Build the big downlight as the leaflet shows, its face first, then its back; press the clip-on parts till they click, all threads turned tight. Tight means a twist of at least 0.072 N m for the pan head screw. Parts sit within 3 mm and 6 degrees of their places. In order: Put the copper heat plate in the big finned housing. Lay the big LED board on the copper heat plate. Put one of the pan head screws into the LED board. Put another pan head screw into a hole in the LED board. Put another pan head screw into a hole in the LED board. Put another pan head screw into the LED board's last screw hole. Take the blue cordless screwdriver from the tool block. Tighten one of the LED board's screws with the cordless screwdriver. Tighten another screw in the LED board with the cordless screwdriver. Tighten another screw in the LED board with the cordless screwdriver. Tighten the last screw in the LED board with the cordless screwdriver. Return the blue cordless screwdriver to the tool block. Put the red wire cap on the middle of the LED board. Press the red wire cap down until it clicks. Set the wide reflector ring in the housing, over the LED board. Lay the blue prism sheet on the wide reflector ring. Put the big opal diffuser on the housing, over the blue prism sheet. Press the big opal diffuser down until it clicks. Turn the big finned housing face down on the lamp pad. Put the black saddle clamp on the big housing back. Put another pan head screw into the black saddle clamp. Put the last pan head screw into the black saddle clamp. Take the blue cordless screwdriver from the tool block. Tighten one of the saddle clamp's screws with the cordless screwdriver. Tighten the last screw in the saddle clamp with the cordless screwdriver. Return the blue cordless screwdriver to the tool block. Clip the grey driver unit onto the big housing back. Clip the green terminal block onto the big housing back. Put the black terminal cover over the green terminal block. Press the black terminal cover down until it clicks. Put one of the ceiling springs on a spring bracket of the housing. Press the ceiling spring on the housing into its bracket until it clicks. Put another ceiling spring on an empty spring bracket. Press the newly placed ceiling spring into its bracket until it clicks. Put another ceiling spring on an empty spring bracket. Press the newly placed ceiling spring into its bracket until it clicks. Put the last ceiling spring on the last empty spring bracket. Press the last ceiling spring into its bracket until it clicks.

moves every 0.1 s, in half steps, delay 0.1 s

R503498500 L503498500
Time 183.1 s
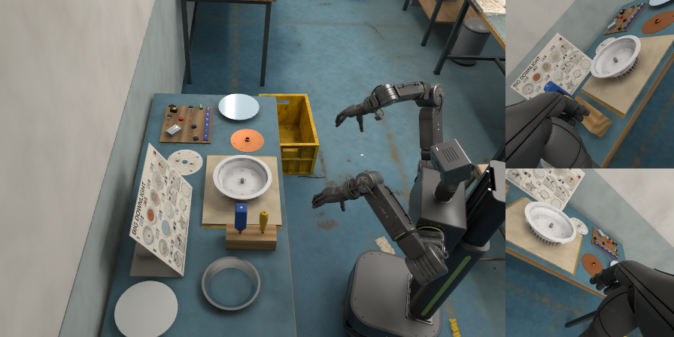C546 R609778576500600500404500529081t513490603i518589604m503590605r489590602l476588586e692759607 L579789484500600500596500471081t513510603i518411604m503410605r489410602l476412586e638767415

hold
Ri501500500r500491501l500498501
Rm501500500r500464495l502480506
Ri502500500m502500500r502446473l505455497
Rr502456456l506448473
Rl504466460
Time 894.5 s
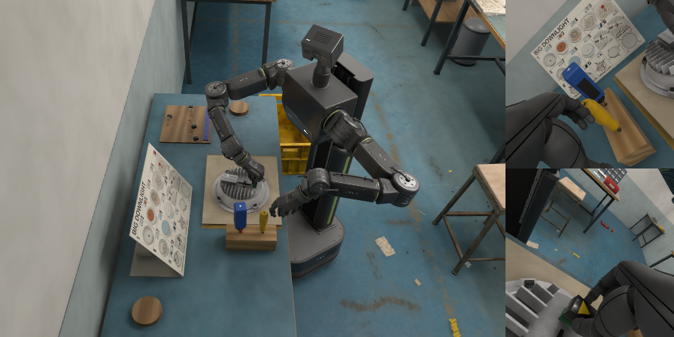C546 R517824542500600500598500481010t513523605i513553606m506538553r492535547l482535543e474776615 L540800483500600500599500511053t513493604i520428605m505428605r491466555l482468550e637766487

hold
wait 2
R499498504
hold
hold
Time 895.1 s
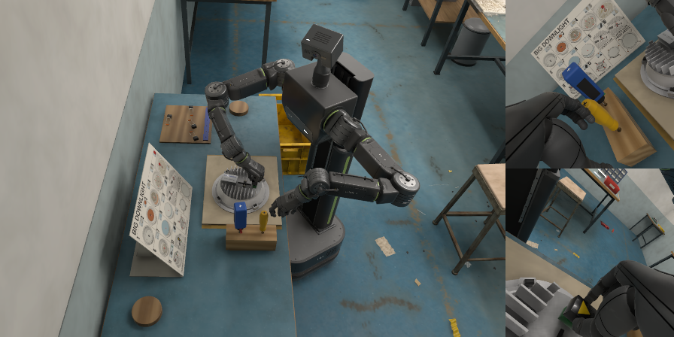C546 R516824542500600500598499481010t513523605i513553606m506538553r492535547l482535543e474776615 L540800483500600500599500511053t513493604i520428605m505428605r491466555l482468550e637766487

Rt503515496r499501500
R501500504
hold
hold
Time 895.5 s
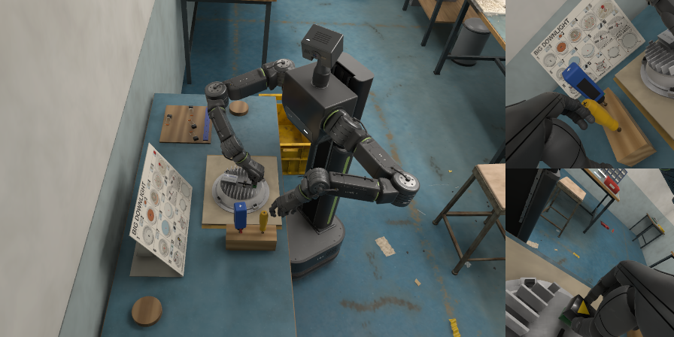C546 R516824542500600500598500481010t515523605i513553606m506538553r491536547l482535543e474776615 L540800483500600500599500511053t513493604i520428605m505428605r491466555l482468550e637766487

Rt501519494i502483494
R500500503t502528489i505474488l500500501
R500504503497498500500t502530487i506472486
R501506501t502530487i506471486
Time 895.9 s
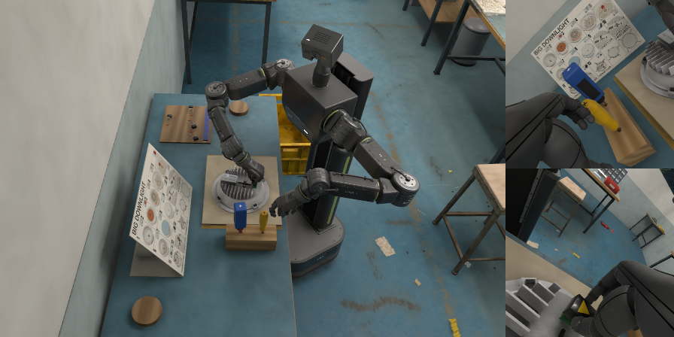C546 R516824542500600499598499481009t515524604i513553606m506538553r491536547l481535543e474776616 L540800483500600500599500511053t513493604i520428605m505428605r491466555l482468550e637766487

R503506503497498500500
R503508503l500500499
R501508504
R500510503
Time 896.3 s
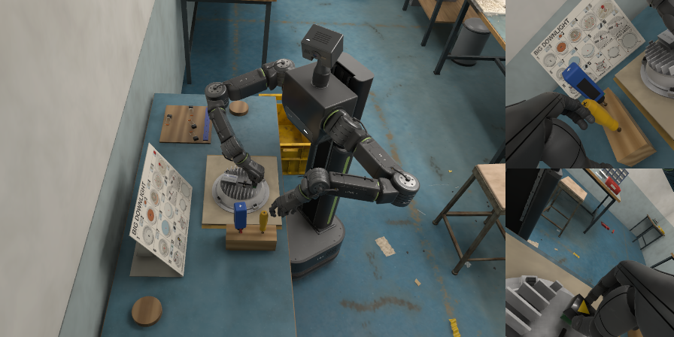C546 R517826542500600498598499482009t515524604i513553606m506538553r491536547l481535543e474777616 L540800483500600500599500511053t513493604i520428605m505428605r491466555l482468550e637766487

R500510503
R501512501
R501512501
R500516503
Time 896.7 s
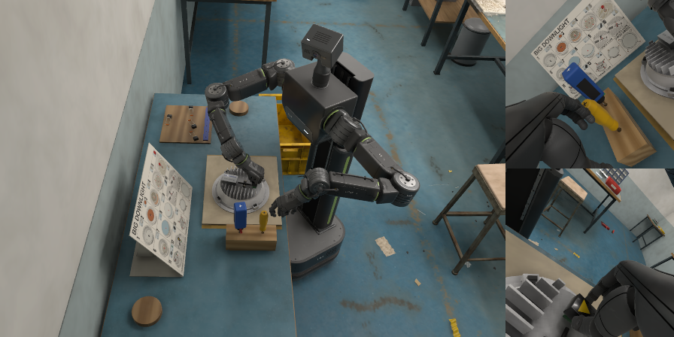C546 R517827542501600498598499482009t515524604i513553606m506538553r491536547l481535542e474778616 L540800483500600500599500511053t513493604i520428605m505428605r491466555l482468550e637766487

R500518503t501529487i506471485
R500498503
hold
hold
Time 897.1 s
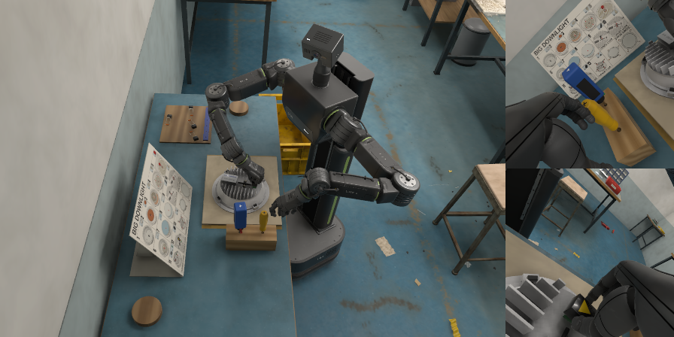C546 R517827542500600498598499482009t515524604i513552605m506538553r491536547l481535542e474778616 L540800483500600500599500511053t513493604i520428605m505428605r491466555l482468550e636766487

hold
hold
hold
R500496503
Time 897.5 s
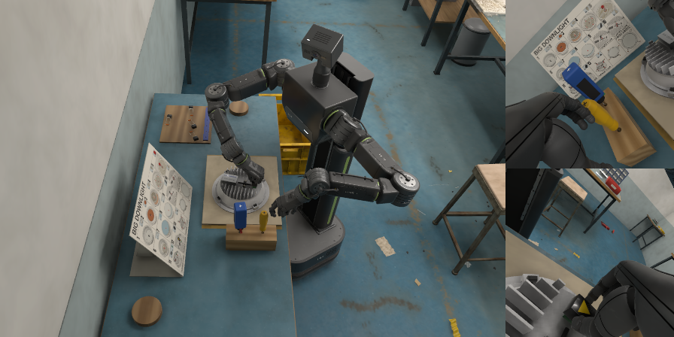C546 R517827542501600498598499482009t515524604i513552605m506538553r491536547l481535542e474778616 L540800483500600500599500511053t513493604i520428605m505428605r491466555l482468550e637766487

R500490503
R501486501
R501484501
R501488501
hold
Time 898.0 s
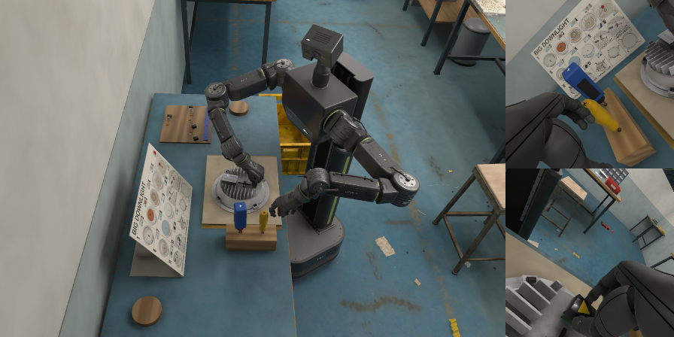C546 R516825542500600498598499482009t514523604i513552605m506538553r491536547l481535542e474777616 L540800483500600500599500511053t513493604i520428605m505428605r491466555l482468550e637766487

hold
hold
R501498504499500499500
R501500504499498499500
R500504503
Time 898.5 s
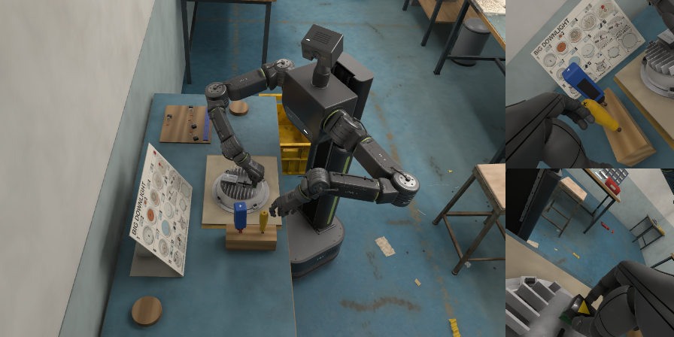C546 R517824542501600498598499482009t514523604i513552605m506538553r491536547l481535542e474777616 L540800483500600500599500511053t513493604i520428605m505428605r491466555l482468550e637766487

R500506503497496500500
R501506501496496499500
R501508501
R500510503
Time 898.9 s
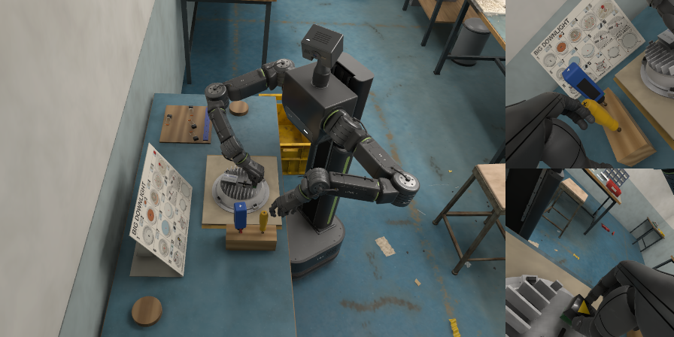C546 R517825542502600496599498484009t514523604i513552605m506538553r491536547l481535542e474779616 L540800483500600500599500511053t513493604i520428605m505428605r491466555l482468550e637766487

R500512503500500500500
R500512503
R500512503
R500514503
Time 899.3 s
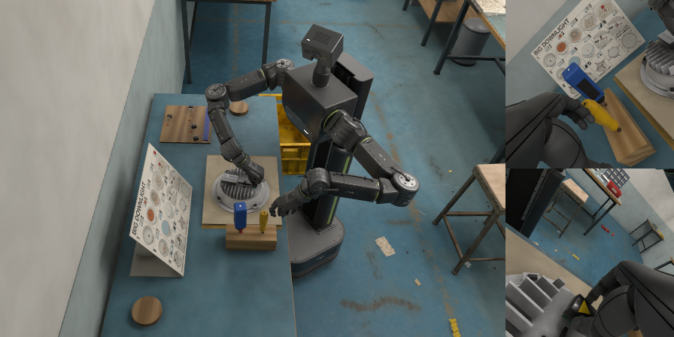C546 R517827542502600496599498484009t514524604i513552605m506538553r491536547l481535542e474780616 L540800483500600500599500511053t513493604i520428605m505428605r491466555l482468550e637766487

R500518503
R500498503
hold
hold
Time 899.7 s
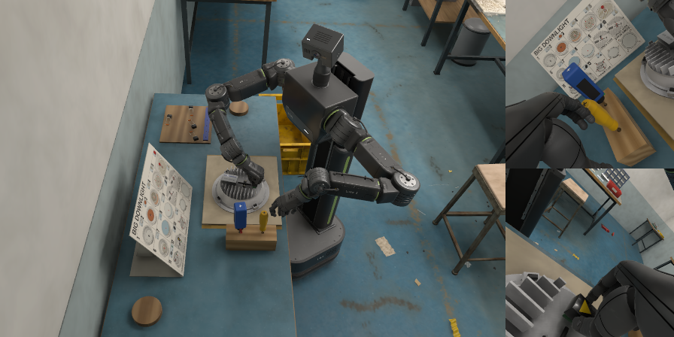C546 R517827542502600496599498484009t514524604i513552605m506538553r491536547l481535542e474780616 L540800483500600500599500511053t513493604i520428605m505428605r491466555l482468550e636766487

hold
hold
hold
R500492503
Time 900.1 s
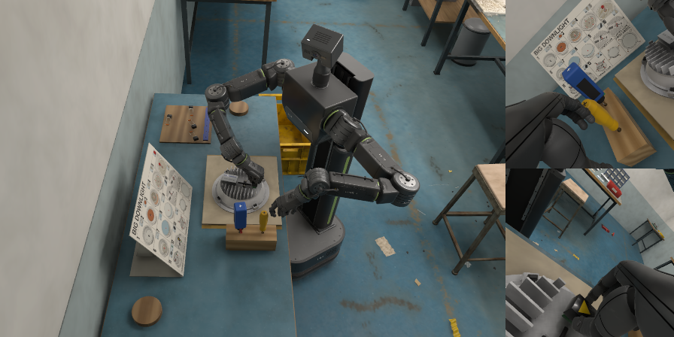C546 R517827542502600496599498484009t514524604i513552605m506538553r491536547l481535542e474780616 L540800483500600500599500511053t513493604i520428605m505428605r491466555l482468550e637766487

R500484503e497480497
R500484503
hold
hold
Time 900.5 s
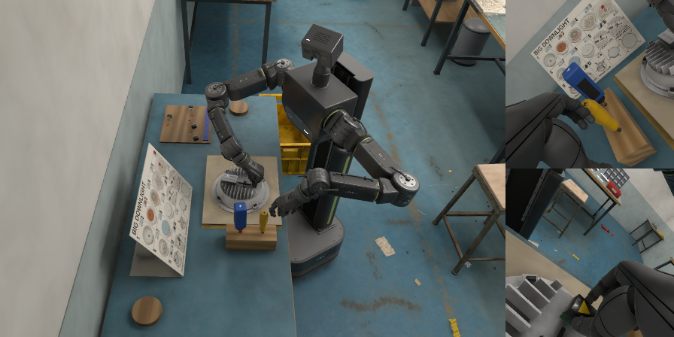C546 R516825542502600496599498484009t514523604i513552605m506538553r491536547l481535542e474777616 L540800483500600500599500511053t513493604i520428605m505428605r491466555l482468550e637766487

R501498501
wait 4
R500500503
R500504503499500499500
R500506503499502499500
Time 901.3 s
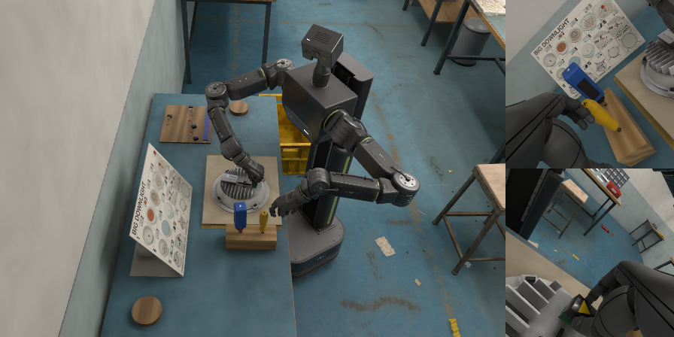C546 R516825542502600496599498484009t514523604i513552605m506538553r491536547l481535542e474777616 L540800483500600500599500511053t513493604i520428605m505428605r491466555l482468550e637766487

R501506504
R501508504499502499500
R503510503
R501510501
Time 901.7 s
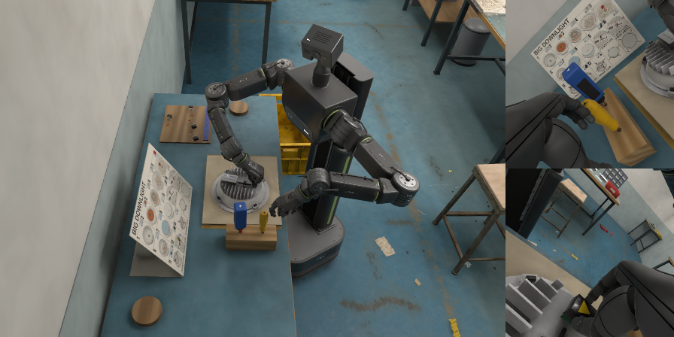C546 R517827542503600496599497483009t514523604i513552605m506538553r491536547l481535542e474778617 L540800483500600500599500511053t513493604i520428605m505428605r491466555l482468550e637766487

R501510501
R500512503
R500516503
R500500503
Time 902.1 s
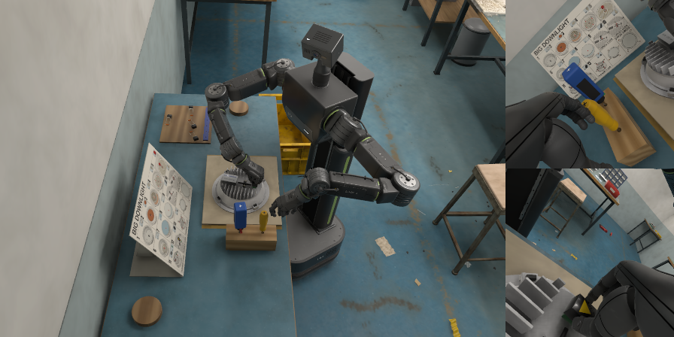C546 R517827542503600495598496483009t514524604i513552605m506538553r491536547l481535542e474779617 L540800483500600500599500511053t513493604i520428605m505428605r491466555l482468550e637766487

hold
hold
hold
R500500503
hold
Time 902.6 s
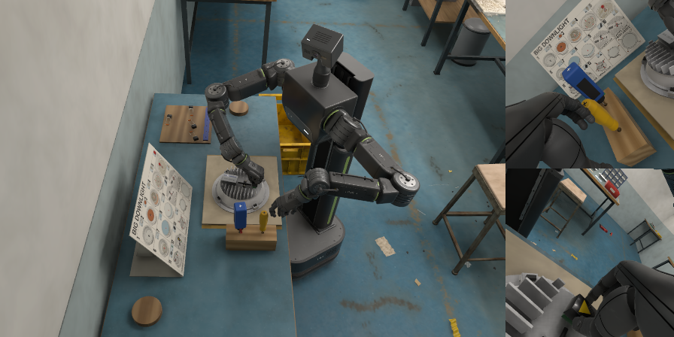C546 R517827542503600495599497483009t514524604i513552605m506538553r491536547l481535542e474779617 L540800483500600500599500511053t513493604i520428605m505428605r491466555l482468550e637766487

hold
R500494503
R500486503
R500484503
hold
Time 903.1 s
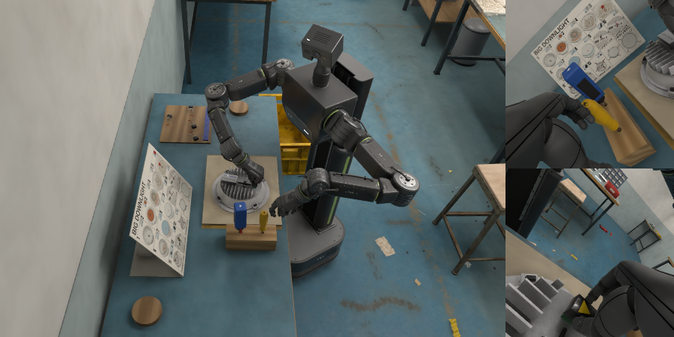C546 R517826542503600496599496483009t514523604i513552605m506538553r491536547l481535542e474778617 L540800483500600500599500511053t513493604i520428605m505428605r491466555l482468550e637766487

hold
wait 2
R501500501
R501502501
R501506501
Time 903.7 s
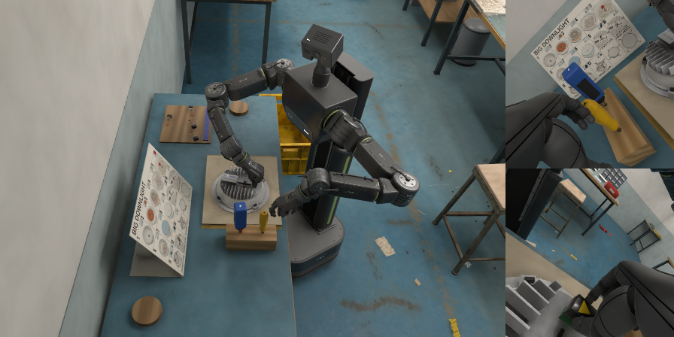C546 R517825542503600496599496483009t514523604i513552605m506538553r491536547l481535542e474778617 L540800483500600500599500511053t513493604i520428605m505428605r491466555l482468550e637766487

R501506501
R501506501
R500504503
R500502503
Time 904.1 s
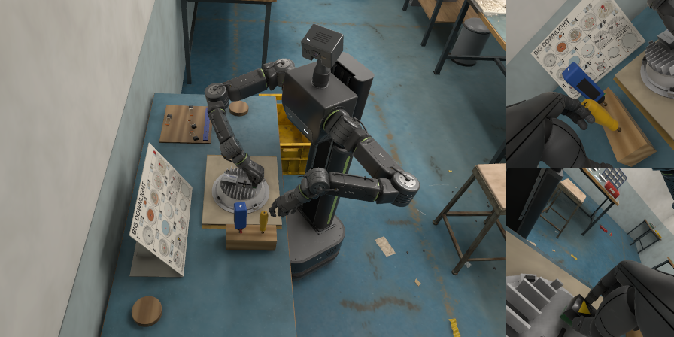C546 R517826542503600496599496483009t514523604i513552605m506538553r491536547l481535542e474779616 L540800483500600500599500511053t513493604i520428605m505428605r491466555l482468550e637766487

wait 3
R501500501
hold
R501502501
hold
R500502503
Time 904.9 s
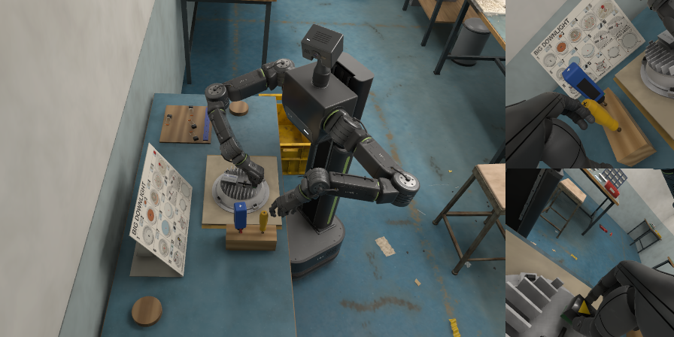C546 R517827542503600496599496483009t514523604i513552605m506538553r491536547l481535542e474779616 L540800483500600500599500511053t513493604i520428605m505428605r491466555l482468550e637766487

R500502503
R500504503
hold
R500502503
hold
hold
hold
hold
hold
hold
hold
R500500503
hold
R500502503
R499502504
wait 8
R500500503
hold
hold
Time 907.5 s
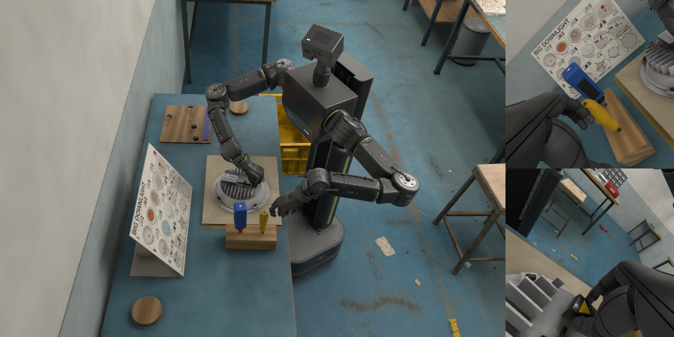C546 R516827542503600496599496483009t514524604i513553605m506538553r491536547l481535542e474779616 L540800483500600500599500511053t513493604i520428605m505428605r491466555l482468550e637766487

R500502503
Rt504530488i506471486
hold
hold
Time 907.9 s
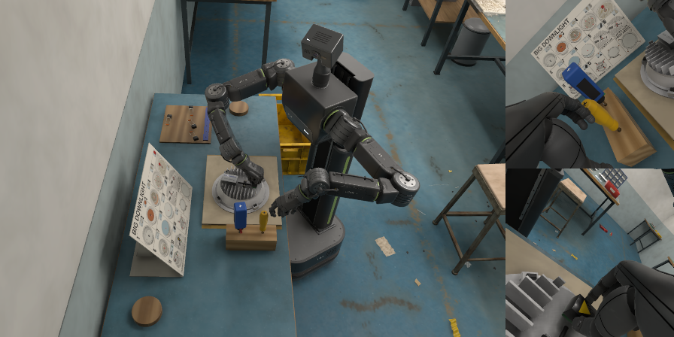C546 R516827542503600496599496483009t514523604i513553605m506538553r491536547l481535542e474779617 L540800483500600500599500511053t513493604i520428605m505428605r491466555l482468550e637766487

hold
R500502503501500499500
R500506503
R500510503
R500512503
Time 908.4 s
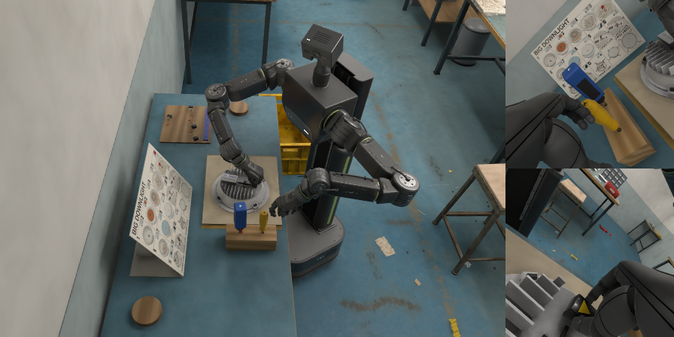C546 R516828542503600496598496483009t514524604i513553605m506538553r491536547l481535542e474780616 L540800483500600500599500511053t513493604i520428605m505428605r491466555l482468550e637766487

R500514503
R500514503
R501512501
hold
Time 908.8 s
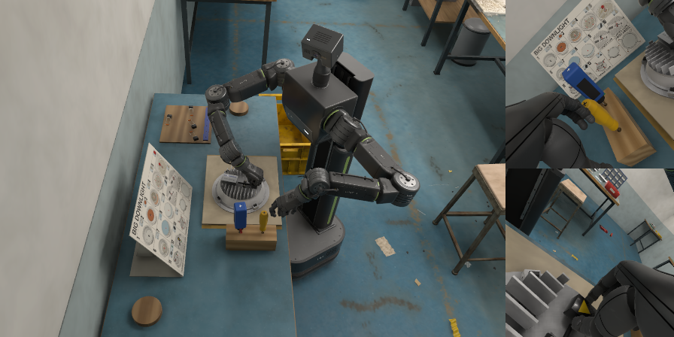C546 R516830542504600496599496483009t514524604i513553606m506538553r491536547l481535542e475781616 L540800483500600500599500511053t513493604i520428605m505428605r491466555l482468550e637766487

hold
R500506503
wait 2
R500504503499500501500t501516495i503484494
R500502503t500499500i500499500
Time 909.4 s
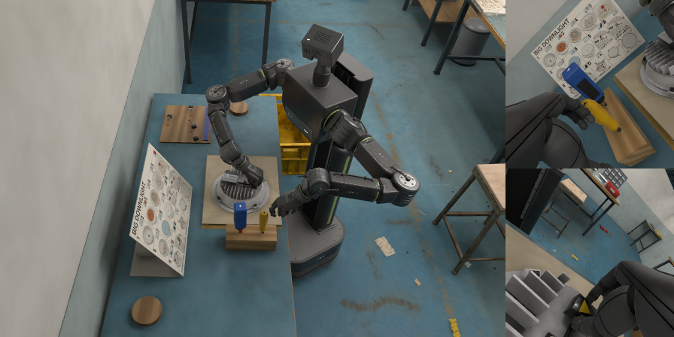C546 R516830542503600496599496483009t514524604i513553606m506538553r491536547l481535542e475781616 L540800483500600500599500511053t513493604i520428605m505428605r491466555l482468550e637766487

Ri500501500
R500500503t500498500i500501500
R500494503t500498500i500501500
R500488503t500497500i500502500
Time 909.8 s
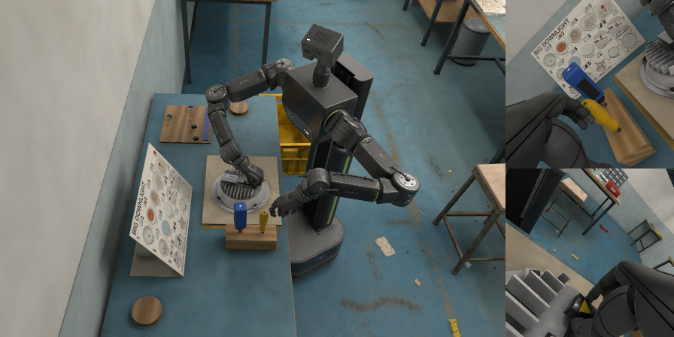C546 R516830542503600496599496483013t514521604i513556606m506538553r491536547l481535542e475781616 L540800483500600500599500511053t513493604i520428605m505428605r491466555l482468550e637766487

R500482503t500495500i500506499m500499503r500498502l501499503
R501478504t499497500i500505499m500499506r501497503l500499502
R501482504t499499500i500503500m500498506r500499505l501498505
R501488504m500500505r500500503l500499503
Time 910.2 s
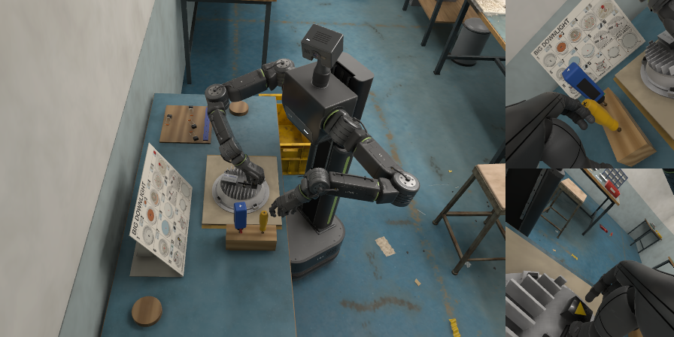C546 R516827542503600496599497483018t514518604i513561605m506536558r492534550l481534545e474780617 L540800483500600500599500511053t513493604i520428605m505428605r491466555l482468550e637766487

Rt499501500m499500504r500500502
Rr500500502l500500501
Rt499503500i500496500r500500504l501500503
Rt500505500i500494500
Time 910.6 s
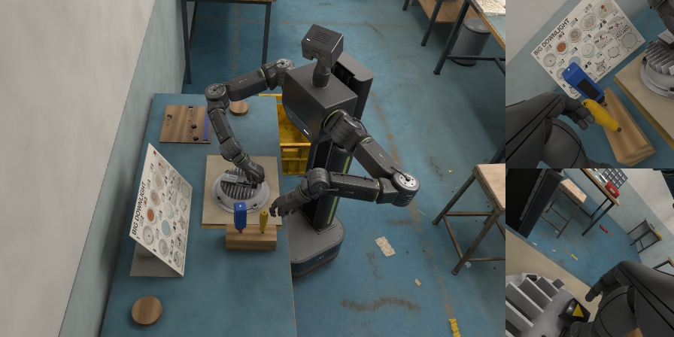C546 R516826542503600496599496483017t513519604i513560606m505536562r492534553l482533548e474780617 L540800483500600500599500511053t513493604i520428605m505428605r491466555l482468550e637766487

R500500503t500505500i500494500
Rt500505500i500494500
Rt500504500i500493500
Rt500504500i501493500
